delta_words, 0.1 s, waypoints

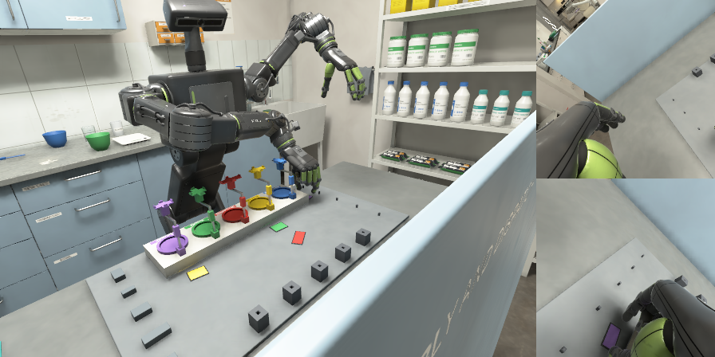R 95 383 818, 0 100 0, 80 0 -60, 21, tips 15 22 124, 15 72 125, 6 44 74, -10 40 66, -22 39 60. L 211 124 921, 0 100 0, -67 0 75, 96, tips 15 12 123, 21 -106 124, 4 -106 125, -13 -107 122, -28 -104 102. Base. Camera 423, -2 39 92, 100 6 0

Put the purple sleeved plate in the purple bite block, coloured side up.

R down 18 away 1 tipaway 0 open 1t500499500i500500500m500500499r500500500l500500500 L right 0 tipaway 0 B500500500
